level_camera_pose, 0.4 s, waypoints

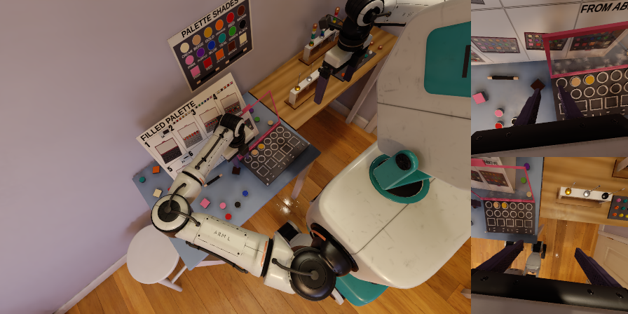R 247 590 513, 0 100 0, 79 0 61, 128. L -84 790 361, 0 100 1, 73 0 68, 44. Base. Camera 857, -12 90 43, 99 13 0
R562647378500600500579500561128 L479697340500600501573500568044 B500500500

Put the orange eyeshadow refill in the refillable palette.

R562648378500600500579500561128 L451697312500600500573500568044
